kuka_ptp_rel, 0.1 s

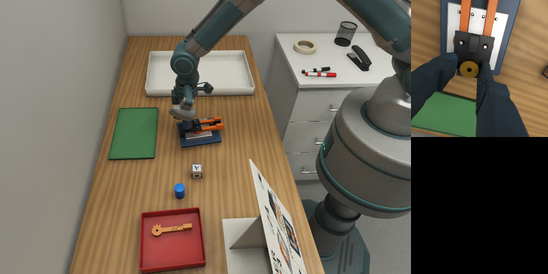R joints -17 50 91 0 38 -13, 610 181 69, 1 0 -100, -51 86 0, 33. Torso joints 252. Base. Camera 282 788 736, 27 -63 -73, -91 -42 3

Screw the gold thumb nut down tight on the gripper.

PTP_REL {A1 0.14, A2 -0.11, A3 0.39, A4 0.09, A5 -0.32, A6 -6.80}
GRIP(13.6)
